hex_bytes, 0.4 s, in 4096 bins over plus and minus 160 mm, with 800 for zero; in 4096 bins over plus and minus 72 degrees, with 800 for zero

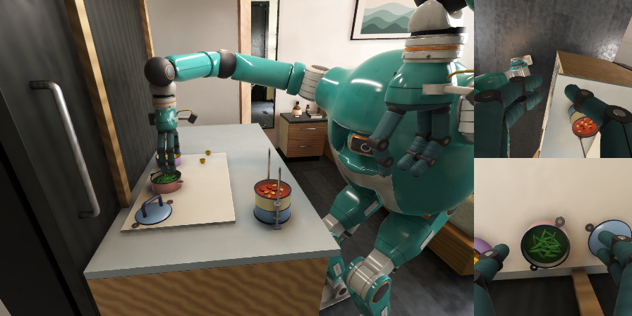R -193 271 615, 0 100 0, 6 0 -100, 107, tips 0 -63 146, 12 61 147, -12 62 146. L 245 161 320, 0 100 -1, -97 0 -23, 27, tips 0 23 146, 12 -21 147, -12 -21 147. Base. Camera 1077, -1 41 91, 100 2 0

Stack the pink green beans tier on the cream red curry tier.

6AC7488FE8077FE75A26E800800800800800800800800800800800800800800800C82800800800800800800800800800800800800
